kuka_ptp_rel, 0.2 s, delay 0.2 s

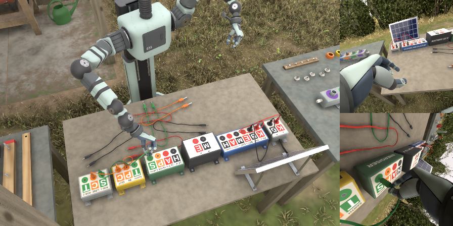R joints 122 54 33 90 13 -7 -143, 621 -343 129, 65 -33 -69, 24 94 -22, 0, tips 13 30 105, 14 46 106, 5 37 63, -8 33 56. L joints 170 20 -68 127 -56 -24 -23, 346 375 252, 6 -54 -84, -99 -12 0, 14, tips 13 -20 104, 13 -58 105, 6 -37 62, -9 -34 55. Torso joints 712. Base. Camera 1143 -575 1238, -49 32 -81, 56 83 0

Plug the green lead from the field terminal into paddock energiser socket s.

R: PTP_REL {A1 -1.34, A2 -0.10, A3 -0.17, A4 -0.55, A5 -1.19, A6 0.21, A7 -0.28}
R: GRIP(0.1)
R: SET_thumb({thumb_x 1.6, thumb_y 13.9, thumb_z -5.5})
R: SET_index({index_x 2.3, index_y -13.9, index_z -5.8})
R: SET_middle({middle_x 0.0, middle_y 0.0, middle_z -3.1})
R: SET_ring({ring_x 0.0, ring_y 0.0, ring_z -2.3})
L: PTP_REL {A1 -0.09, A2 -0.06, A3 0.18, A4 -0.02, A5 0.05, A6 0.10, A7 0.12}
L: GRIP(14.0)
